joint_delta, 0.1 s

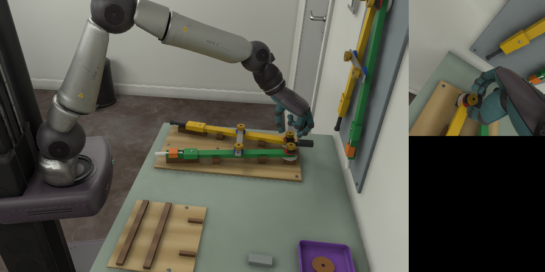R joints -5 30 -1 82 -25 38 42, 667 16 71, -1 0 -100, 93 -37 -1, 34, tips 15 22 124, 24 72 125, 6 72 125, -10 41 64, -22 40 57. Torso joints 491. Base. Camera 334 -785 593, 9 83 -54, 99 -12 -1

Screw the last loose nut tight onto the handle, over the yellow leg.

R707507709508626442102501t500500500i500501500m500500500r500500501l500500502 B500500500
